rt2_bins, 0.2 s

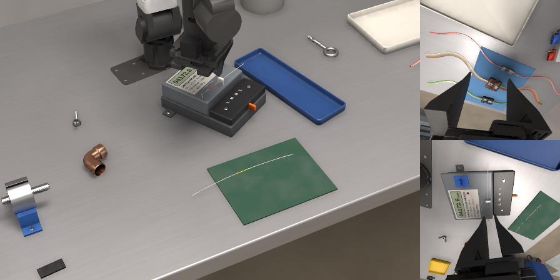R 269 -299 110, 0 0 -100, 84 54 1, 18. L 397 294 117, -2 -3 -100, -6 100 -3, 75. Camera 1106 -816 852, -63 38 -68, 53 84 -2

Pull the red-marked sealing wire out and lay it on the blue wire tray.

0 124 128 122 128 129 105 193 128 128 128 128 128 128 0
